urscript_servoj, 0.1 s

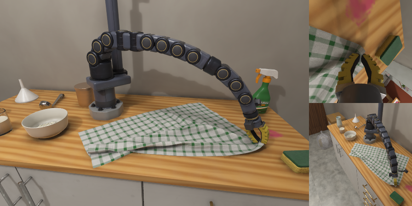R joints -28 30 -1 6 0 12 -64, 583 338 933, 42 25 -87, 90 3 44, 4. Camera 713 -247 1297, -71 55 -43, 61 79 0
servoj([-0.4877, 0.5321, -0.0250, 0.1033, -0.0036, 0.2082, -1.1175])
rq_move(245)

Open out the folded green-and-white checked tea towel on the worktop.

servoj([-0.4857, 0.5286, -0.0256, 0.1072, -0.0022, 0.2066, -1.1192])
rq_move(158)
